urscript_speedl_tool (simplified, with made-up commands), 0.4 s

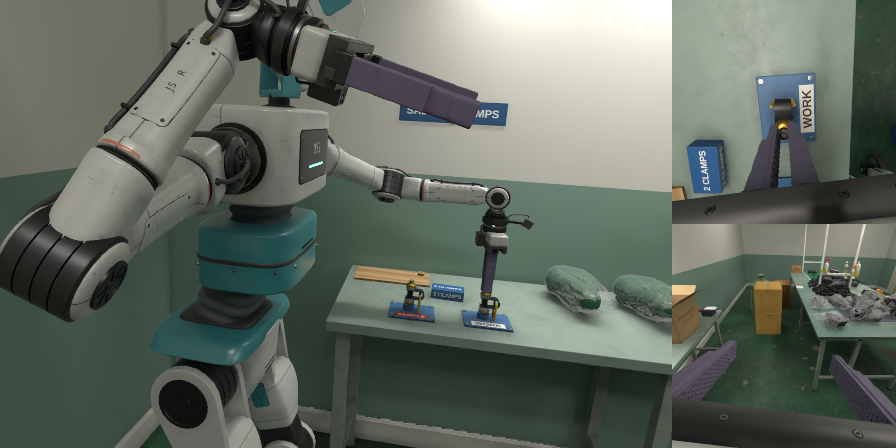R 129 -18 492, 93 29 -21, -25 11 -96, 128. L 447 445 1244, 0 100 0, -10 0 -100, 12. Base. Camera 1285, 1 22 97, 100 -5 0

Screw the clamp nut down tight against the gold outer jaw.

right: speedl(in_tool([0.000, 0.000, 0.000, 0.00, 0.00, 0.00]), a=5)
right: rq_move(0)
left: speedl(in_tool([0.000, 0.000, 0.000, 0.00, 0.00, 0.00]), a=5)
left: rq_move(201)
set_base([0.000, 0.000, 0.000])
